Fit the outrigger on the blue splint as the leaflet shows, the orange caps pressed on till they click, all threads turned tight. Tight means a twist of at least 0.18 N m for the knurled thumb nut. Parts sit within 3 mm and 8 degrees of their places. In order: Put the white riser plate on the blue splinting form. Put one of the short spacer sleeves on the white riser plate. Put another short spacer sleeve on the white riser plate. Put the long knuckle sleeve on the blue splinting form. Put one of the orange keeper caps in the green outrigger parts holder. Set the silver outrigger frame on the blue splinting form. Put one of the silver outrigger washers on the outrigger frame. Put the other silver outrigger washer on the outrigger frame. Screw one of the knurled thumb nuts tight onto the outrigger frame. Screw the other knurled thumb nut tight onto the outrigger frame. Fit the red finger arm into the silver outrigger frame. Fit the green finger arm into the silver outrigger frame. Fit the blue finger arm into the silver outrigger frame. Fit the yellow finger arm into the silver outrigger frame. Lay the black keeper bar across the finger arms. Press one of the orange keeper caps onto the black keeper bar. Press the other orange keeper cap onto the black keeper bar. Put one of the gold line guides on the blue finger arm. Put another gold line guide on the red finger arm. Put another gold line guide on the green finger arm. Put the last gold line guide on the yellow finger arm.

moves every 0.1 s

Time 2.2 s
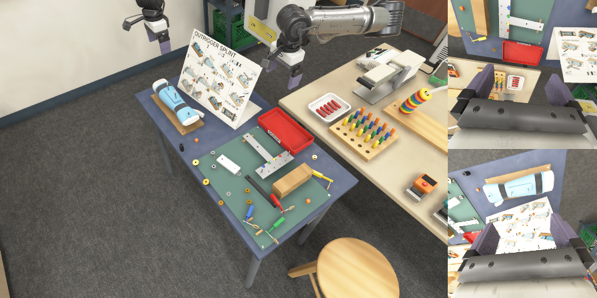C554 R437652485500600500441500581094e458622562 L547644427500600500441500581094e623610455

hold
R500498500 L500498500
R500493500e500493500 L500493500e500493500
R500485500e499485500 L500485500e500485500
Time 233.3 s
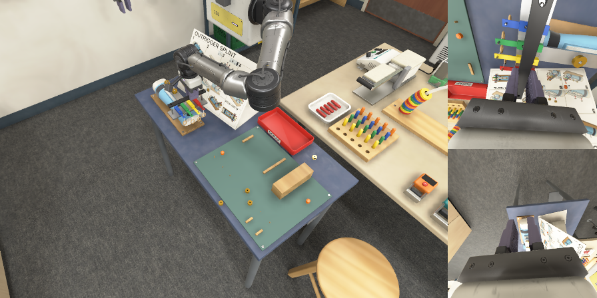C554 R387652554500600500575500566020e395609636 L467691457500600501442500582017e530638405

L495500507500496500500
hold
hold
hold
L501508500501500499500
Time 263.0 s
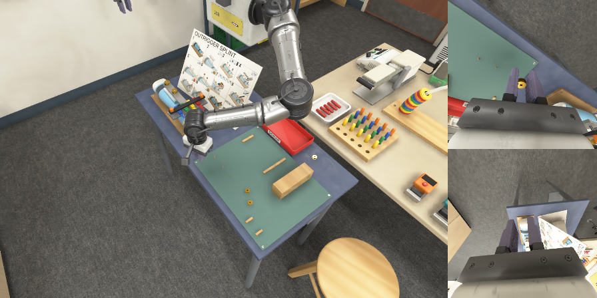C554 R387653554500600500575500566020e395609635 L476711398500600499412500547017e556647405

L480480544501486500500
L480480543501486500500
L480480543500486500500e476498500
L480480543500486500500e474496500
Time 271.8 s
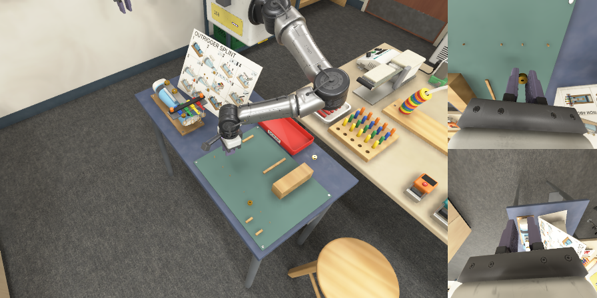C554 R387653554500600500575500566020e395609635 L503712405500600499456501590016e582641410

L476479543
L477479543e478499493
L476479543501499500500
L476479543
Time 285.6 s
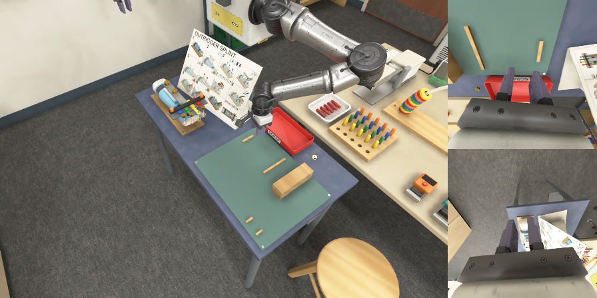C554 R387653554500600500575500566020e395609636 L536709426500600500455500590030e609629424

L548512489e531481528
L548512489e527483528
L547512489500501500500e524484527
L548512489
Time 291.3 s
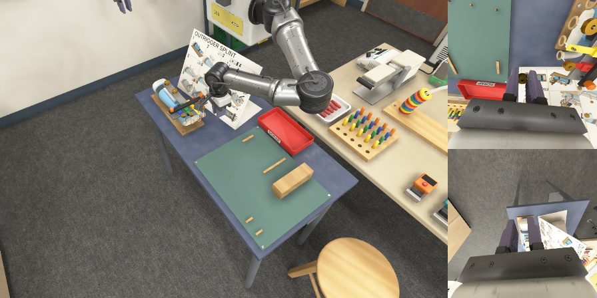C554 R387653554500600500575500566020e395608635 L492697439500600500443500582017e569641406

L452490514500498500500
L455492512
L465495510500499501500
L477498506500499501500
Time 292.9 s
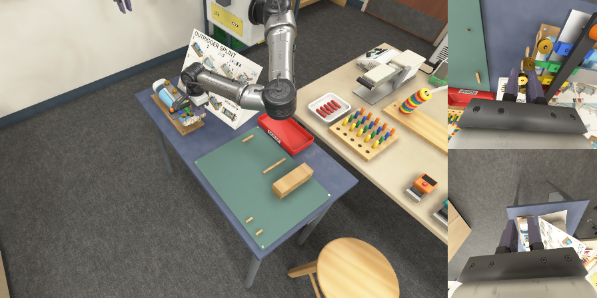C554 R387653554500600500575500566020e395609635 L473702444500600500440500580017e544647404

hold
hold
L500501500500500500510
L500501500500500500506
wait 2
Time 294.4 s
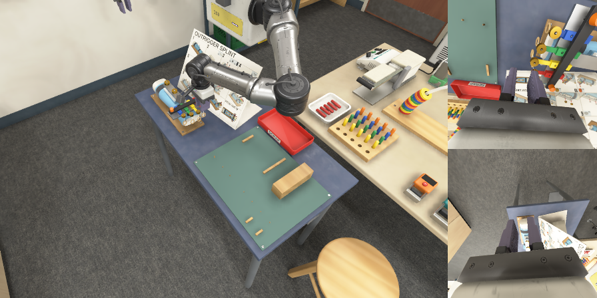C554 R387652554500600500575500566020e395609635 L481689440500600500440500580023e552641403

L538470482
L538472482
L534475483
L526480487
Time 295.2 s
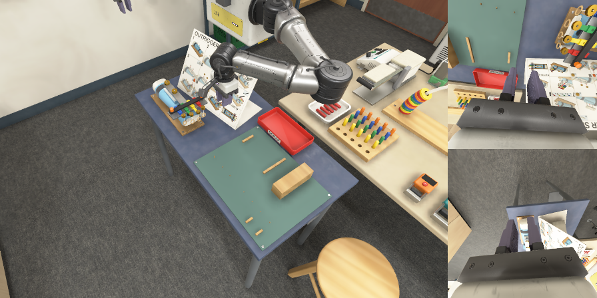C554 R387653554500600500575500566020e395609635 L500675431500600500440500580023e578632407

hold
hold
hold
hold
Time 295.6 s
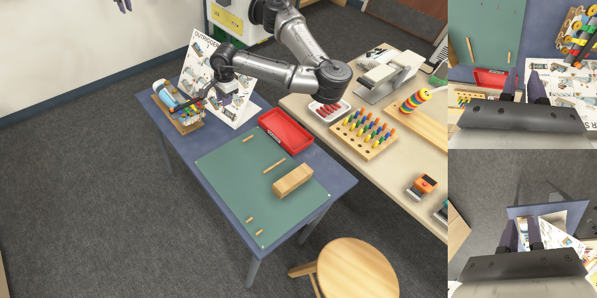C554 R387653554500600500575500566020e395609635 L500675431500600500440500580023e578632407

hold
hold
hold
hold
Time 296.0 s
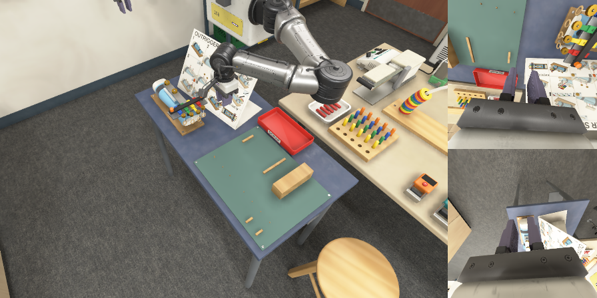C554 R387653554500600500575500566020e395609635 L500675431500600500440500580023e578632407

done
